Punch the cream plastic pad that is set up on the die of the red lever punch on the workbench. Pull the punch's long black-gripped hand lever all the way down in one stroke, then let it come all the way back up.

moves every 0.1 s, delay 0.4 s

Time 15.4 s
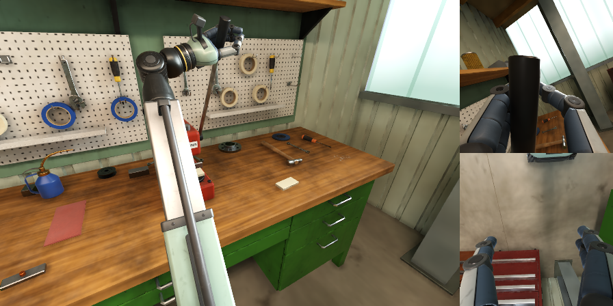C526 R680621273500600500454500589126t500425646i512574647m488574647e660569262 L504489412577469555563545437000t500505644i512495646m488497646e464526362

L484490527494493494500
L488493520495494496500
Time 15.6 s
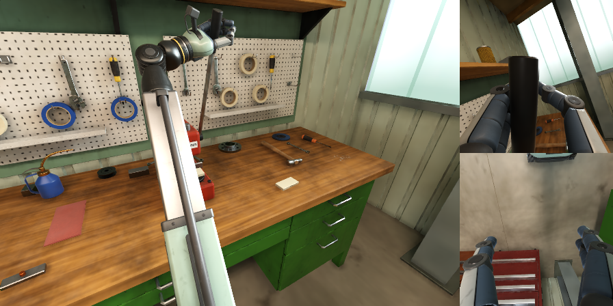C526 R680621273500600500454500589126t500425646i512574647m488574647e660569262 L499485420571468563570536439000t500505644i512495646m488497646e463522365

L493496511
L497498505498498499500
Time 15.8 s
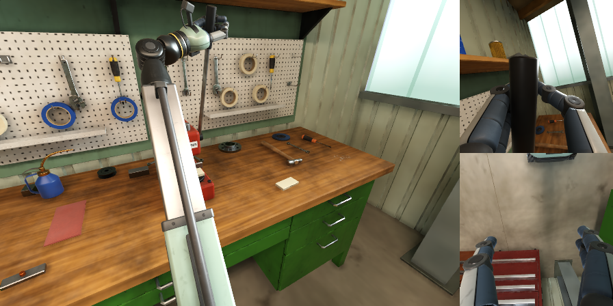C526 R680621273500600500454500589126t500425646i512574647m488574647e660569262 L495482426566468568575529441000t500505644i512495646m488497646e462520368

hold
Lt500500499m500501500
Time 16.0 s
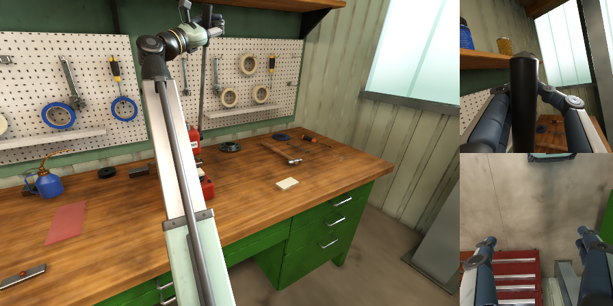C526 R680621273500600500454500589126t500425646i512574647m488574647e660569262 L492481430563468571578525443000t500505644i512495646m488497646e461518371

Lt500500499
Lt500501500i500501500
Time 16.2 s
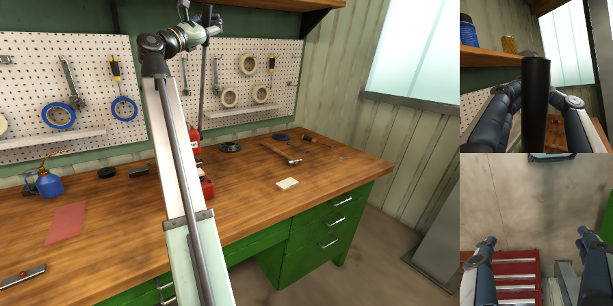C526 R680621273500600500454500589126t500425646i512574647m488574647e660569262 L492481432561468572579523443000t500505644i512495646m488497646e461518371

L497501495t500513505i500487504m500487504
L493504491t500541509i500461507m500457507
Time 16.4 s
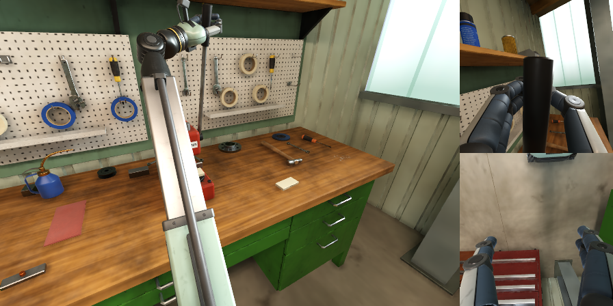C526 R680621273500600500454500589126t500425646i512574647m488574647e660569262 L491481432561469573579523444000t500505644i512495646m488497646e461517371

L487509483t500561503i500438502m500442503
L482513477t500552498i500449499m500445497
L475518469t500533494i500462493m500462493
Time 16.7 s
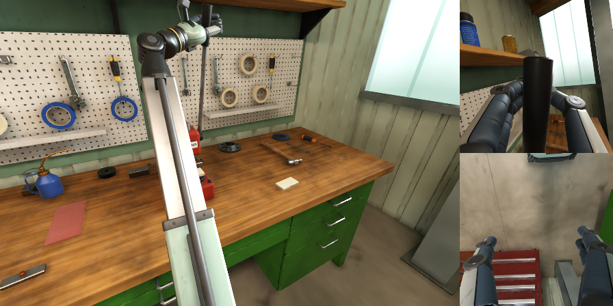C526 R680621273500600500454500589126t500425646i512574647m488574647e660569262 L491481432561469573579523444000t500507645i512494647m488496647e461518371

L469521463t500517495
L465524458t500510497
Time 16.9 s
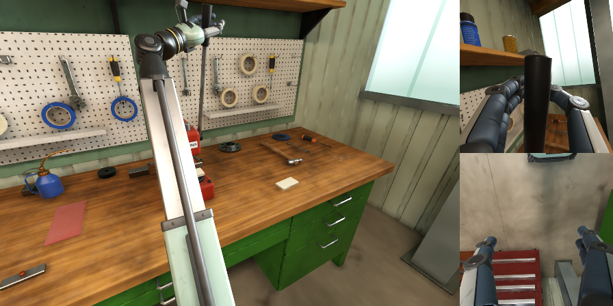C526 R680621273500600500454500589126t500425646i512574647m488574647e659569262 L489482429561469573579523444058t500539652i512464653m488464654e459519369

L464525457
L466523461
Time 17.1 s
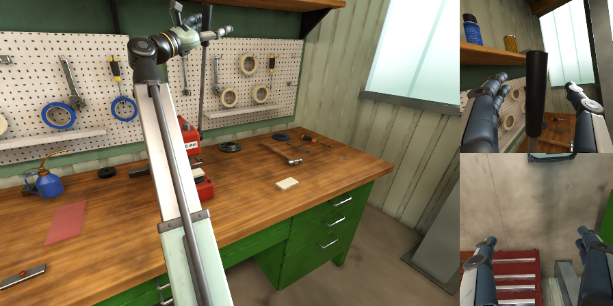C526 R680621273500600500454500589126t500425646i512574647m488574647e660569262 L485485425561469573579523444114t500567648i512436650m488436650e456522364

L470520466t500499500
L477515474t500499500
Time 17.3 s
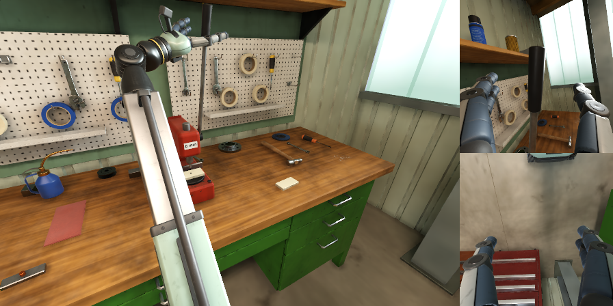C526 R680621273500600500454500589126t500425646i512574647m488574647e660569262 L479489418561469573579523444126t500574646i512428647m488428647e451526358

L483511480m500499500
L490506488
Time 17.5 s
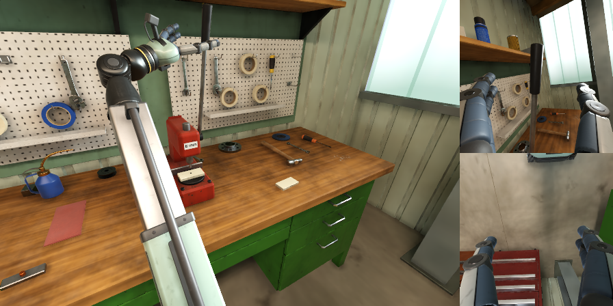C526 R680621273500600500454500589126t500425646i512574647m488574647e660569262 L473494411561469573579523444126t500576645i512426646m488427647e446530352

hold
hold
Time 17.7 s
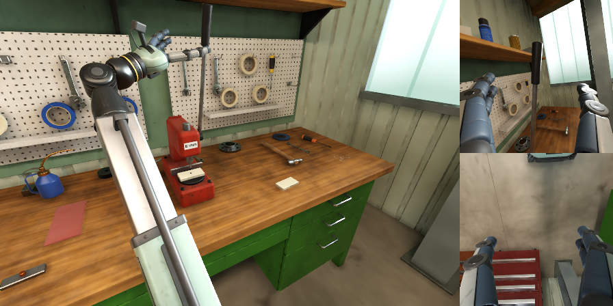C526 R680621273500600500454500589126t500425646i512574647m488574647e660569262 L468497406561469573579523444126t500575645i512426646m488427647e443533347

hold
hold
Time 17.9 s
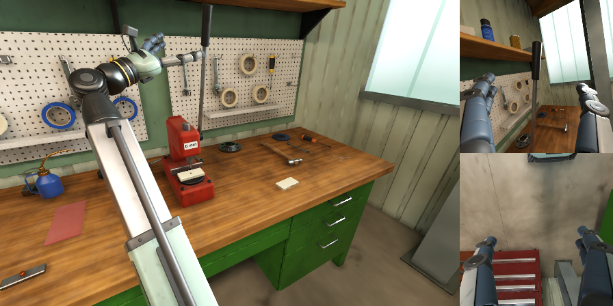C526 R680621273500600500454500589126t500425646i512574647m488574647e660569262 L466499403561469573579523444126t500575645i512426646m488426647e441535345

hold
hold
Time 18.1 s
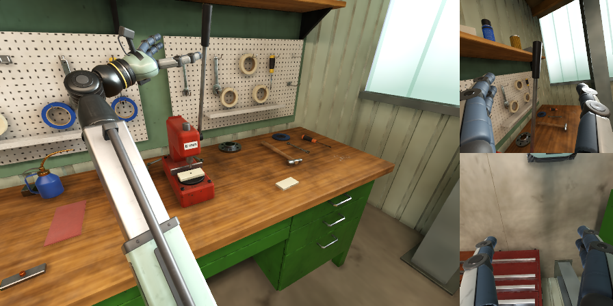C526 R680621273500600500454500589126t500425646i512574647m488574647e660569262 L466499403561469573579523444126t500575645i512426646m488426647e440535345

hold
hold
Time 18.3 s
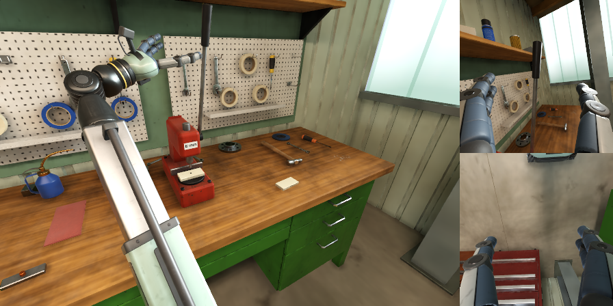C526 R680621273500600500454500589126t500425646i512574647m488574647e660569262 L466499403561469573579523444126t500575645i512426646m488426647e440535345

hold
hold
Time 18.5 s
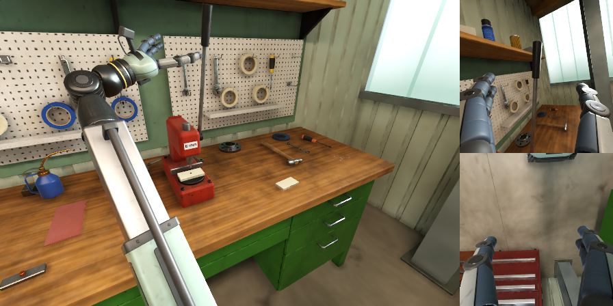C526 R680621273500600500454500589126t500425646i512574647m488574647e660569262 L466499403561469573579523444126t500575645i512426646m488426647e440535345

hold
hold
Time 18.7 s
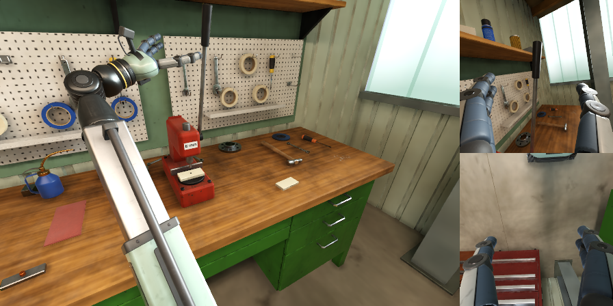C526 R680621273500600500454500589126t500425646i512574647m488574647e660569262 L466499403561469573579523444126t500575645i512426646m488426647e440535345

done
